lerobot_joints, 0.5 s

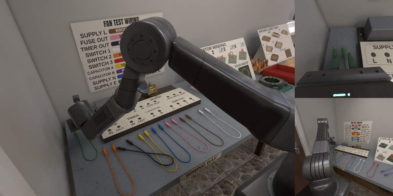R joints -42 69 63 -73 27 -81, 721 445 871, 71 7 -70, 9 -100 0, 24. Torso joints 480. Base. Camera 29 431 1335, 78 -38 -49, -48 -88 -9
{"j1.pos": -42.3, "j2.pos": 69.0, "j3.pos": 63.2, "j4.pos": -72.9, "j5.pos": 26.8, "j6.pos": -81.0, "grip.pos": 22, "t1.pos": 480.5, "forward.pos": 0.0, "left.pos": 0.0, "turn_left.pos": 0.0}

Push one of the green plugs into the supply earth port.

{"j1.pos": -40.9, "j2.pos": 74.7, "j3.pos": 56.4, "j4.pos": -73.0, "j5.pos": 26.2, "j6.pos": -82.6, "grip.pos": 22, "t1.pos": 480.5, "forward.pos": -0.1, "left.pos": 0.1, "turn_left.pos": 0.0}
